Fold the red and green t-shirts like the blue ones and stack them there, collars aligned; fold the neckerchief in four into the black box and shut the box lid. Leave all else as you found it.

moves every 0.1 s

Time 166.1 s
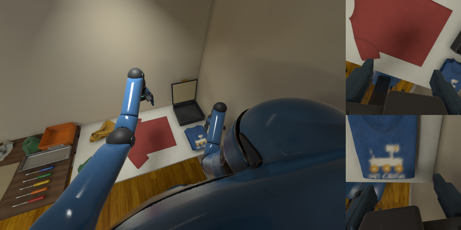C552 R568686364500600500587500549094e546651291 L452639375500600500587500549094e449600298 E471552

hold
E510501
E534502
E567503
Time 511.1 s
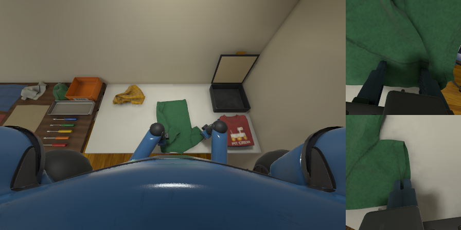C563 R550696312486598516575500566003e550648224 L482696300508600501507500400054e436649232 E500563

L491502499500504500500
L492502499500504501500
L493502499499503501500
R500501500 L493502499499502500500
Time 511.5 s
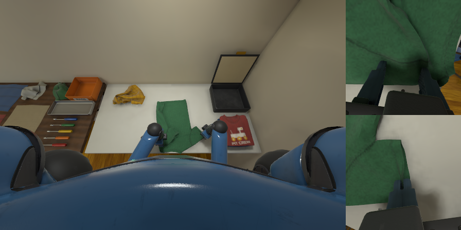C563 R550696312486598516575500566003e550648224 L479696299507600501501501400054e435648231 E500563

L494502499499502500500
L495502498499502501500
L496500499499501501497
L498496499500499500508
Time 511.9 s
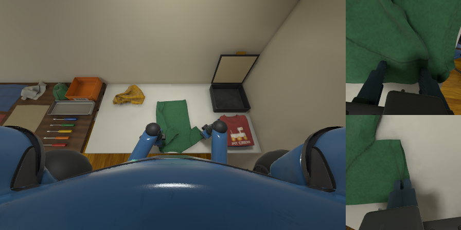C563 R550696312486598515575500566003e550648225 L477696299507600500498500400055e435648230 E500563

L499491499500498499506
L499487500500497498500
L500486500499497498508
L500488500500498498500
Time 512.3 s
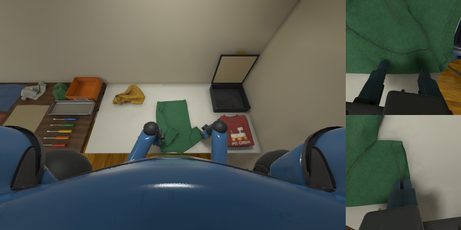C563 R550696312487598515575500566003e550648224 L477691299510600500503500400053e436648229 E500563

L500493500500499499500
L500497500
hold
hold
hold
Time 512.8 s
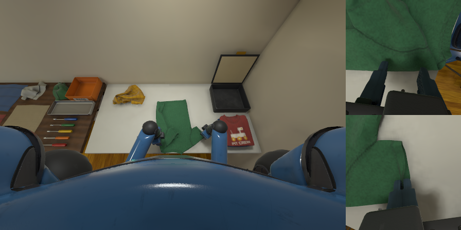C563 R550696312487598515575500566003e550648224 L477689299511599500503500400050e436648229 E500563

hold
L499499504500497500497
L499497509500494499494
L498494516501490498500
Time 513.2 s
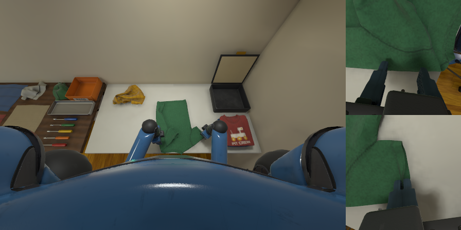C563 R550696312487598515575500566003e550648224 L477688302512599501510500400050e437648230 E500563

L498492521501487498492
L498493521501487498500
L498494518501489498500
L498494517501489499500
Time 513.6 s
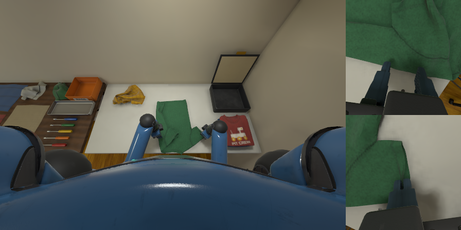C563 R550696312487598515575500566003e550648224 L476685310514599505528501404042e440649235 E500563

L498494517501489499497
L498495518501489498500
L498495519501489498500
L498494519501488498500
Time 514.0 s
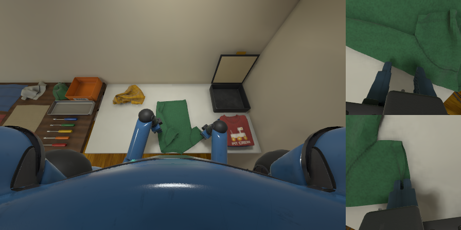C563 R550696312487598515575500566003e550648224 L475683318516598509545501411039e443650240 E500563

L498494519501488498496
L499495519501489499500
L499496520501489499500
L499496520501488498500
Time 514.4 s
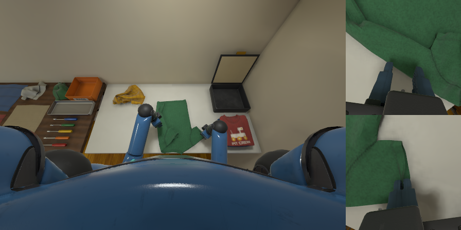C563 R550696312487598515575500566003e550648224 L474681327516598513560501420035e445650246 E500563

L499496519501488498497
L499497518501489499500
L499497518501490499500
L499498517501491499500
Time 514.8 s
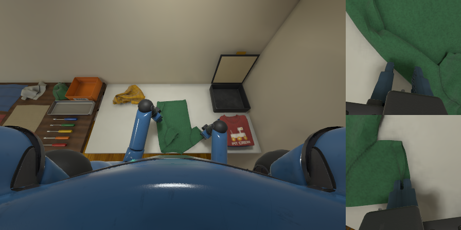C563 R550696312487598515575500566003e550648224 L474679335516597517572500431032e446650252 E500563

L500498518501490499496
L500501524501487498500
L500502531502485498500
L501503528502486499500
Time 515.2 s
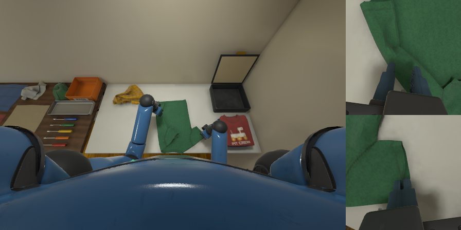C563 R550696312487598515575500566003e550648224 L474680346514597522585499447028e448649259 E500563

L501503522502489499497
L501504520503490499500
L501504521503490499497
L501507527502487499500
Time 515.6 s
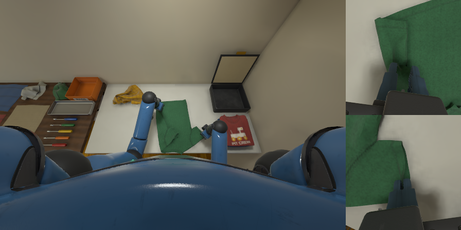C563 R550696313487598515575500566003e550648225 L474682356512596527592500462022e449648265 E500563

L501510533503485499497
L502511533503485500500
L502511529503487500497
L501510522502490499500
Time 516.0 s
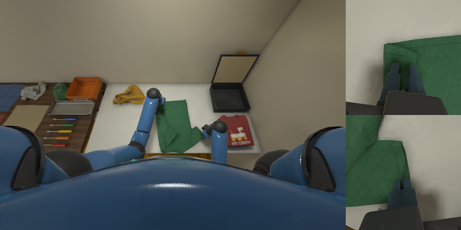C563 R550696312487598515575500566003e550648224 L474687370506594532598500482016e451646273 E500563

L501510514502494499500
L500511508501497500500
L500511504
L500511502
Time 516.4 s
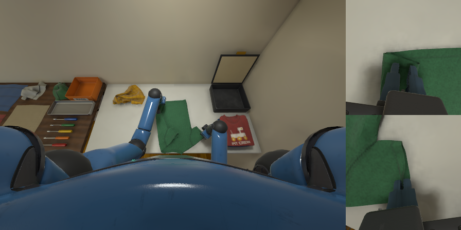C563 R550696312487598515575500566003e550648224 L475692373505594533599500487016e452645276 E500563

L500511500
L500508500
L500505501
L501503503
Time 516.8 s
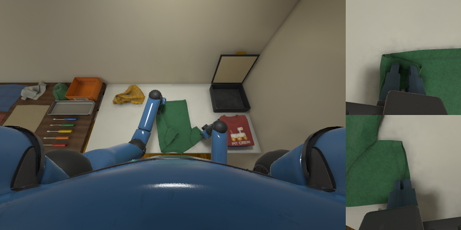C563 R550696312487598515575500566003e550648225 L475695373505594534599500487015e452645276 E500563

L501501505
L501501506
L502501507
L503500508
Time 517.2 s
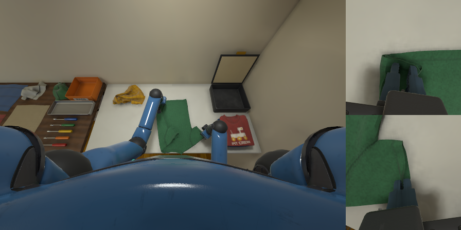C563 R550696312487598515575500566003e550648225 L475695376505594533599500486015e453644279 E500563

L503500508
L503501508
L503500507
L503500506
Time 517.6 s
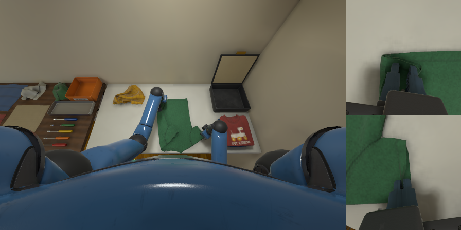C563 R550696312487598515575500566003e550648225 L477695379505594534599500486015e454642282 E500563

L502500505
L502495503
L502490502500500500503
L502486502
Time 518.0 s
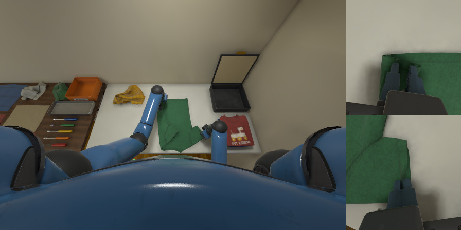C563 R550696312487598515575500566003e550648224 L478692380505594534599500486016e454642283 E500563

L502485501
L502491500
hold
hold
hold
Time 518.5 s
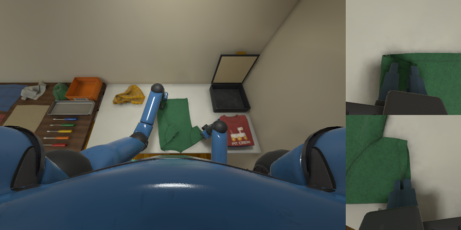C563 R550696312487598515575500566003e550648224 L478689381505594534599500486018e455641284 E500563

hold
hold
L506496500501499500503
L514493500502498500505
L522492499502497500500
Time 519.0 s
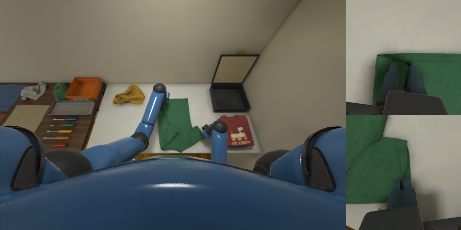C563 R551696312487598515575500566003e550648224 L482687380504593535599500489023e456641284 E500563

L528492498503496500508
L532493498504495500500
L534494499504494499503
L533496499503494499500
